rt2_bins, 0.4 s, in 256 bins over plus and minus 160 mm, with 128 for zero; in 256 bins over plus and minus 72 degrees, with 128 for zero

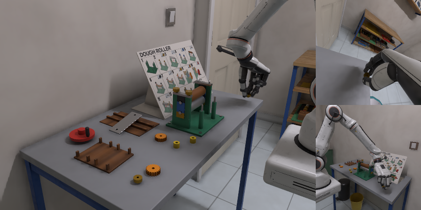R 418 -365 60, 0 -1 -100, -36 -93 0, 15, tips 22 49 176, 34 85 178, 8 85 177, -14 58 84, -30 58 76. Base. Camera 51 881 496, 54 -76 -38, -81 -58 1

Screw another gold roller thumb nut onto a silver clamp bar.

0 150 182 166 129 128 133 255 128 128 128 128 128 128 128 128 128 128 129 126 128 129 126 128 128 128
